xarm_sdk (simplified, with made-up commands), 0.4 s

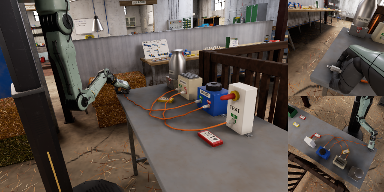R 507 274 -2, 14 38 -91, 94 -33 0, 8, tips 23 36 128, 24 74 131, 8 53 90, -14 48 80. Base. Camera -130 -1016 482, 51 79 -34, 82 -57 -9
arm.set_servo_cartesian([507.5, 274.1, -2.3, 180.0, -24.1, 70.4])
arm.set_gripper_position(58)
arm.move_thumb(23.0, 36.2, 128.4)
arm.move_index(24.2, 73.7, 130.5)
arm.move_middle(8.2, 52.8, 89.8)
arm.move_ring(-13.8, 48.1, 79.9)
base.move(0.0, 0.0, 0.0)

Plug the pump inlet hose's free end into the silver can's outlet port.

arm.set_servo_cartesian([507.7, 273.9, -3.2, 179.9, -24.0, 70.5])
arm.set_gripper_position(0)
arm.move_thumb(22.8, 44.9, 125.4)
arm.move_index(25.0, 63.3, 126.8)
arm.move_middle(8.2, 52.8, 87.8)
arm.move_ring(-13.8, 48.1, 77.9)
base.move(0.3, 0.0, 0.0)
